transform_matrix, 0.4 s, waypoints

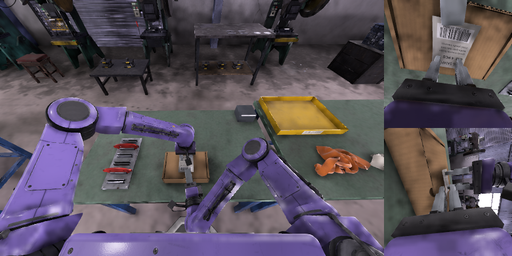R 357 20 92, 96 18 -19, 19 3 98, 12. L 449 32 82, 3 0 -100, -1 100 0, 38. Base. Head 0 50. Camera 125 0 709, 64 0 -77, 0 -100 0
right matrix: -0.186 0.186 0.965 0.357 0.983 0.035 0.183 0.020 0.000 0.982 -0.189 0.092; gripper: 0.012
left matrix: -0.999 -0.007 0.032 0.449 -0.007 1.000 0.000 0.032 -0.032 0.000 -1.000 0.082; gripper: 0.038
base: 0.000 0.000 0.000
head: 0.002 0.873

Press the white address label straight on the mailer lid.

right matrix: -0.188 0.187 0.964 0.345 0.982 0.036 0.184 -0.051 -0.001 0.982 -0.191 0.113; gripper: 0.032
left matrix: -1.000 -0.007 0.027 0.449 -0.007 1.000 0.001 0.032 -0.027 0.001 -1.000 0.078
head: 0.004 0.873
